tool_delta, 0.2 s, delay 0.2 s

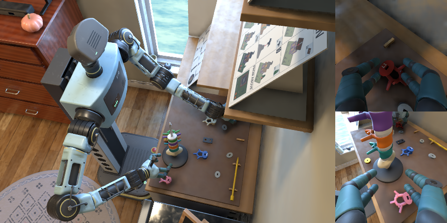R -134 1379 507, 53 64 55, 72 0 -69, 58, tips 19 -37 131, 19 37 131, -19 37 131, -19 -37 131. L 241 1451 804, 55 77 33, 51 0 -86, 47, tips 19 32 131, 19 -31 130, -19 -31 131, -19 31 130. Base. Camera 2257, -7 87 50, 100 8 0

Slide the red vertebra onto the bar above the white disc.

R500500500500500500501i500500500r500500500 L487491499493500509505t500502500i500497500m500496501r500504501 B500500500
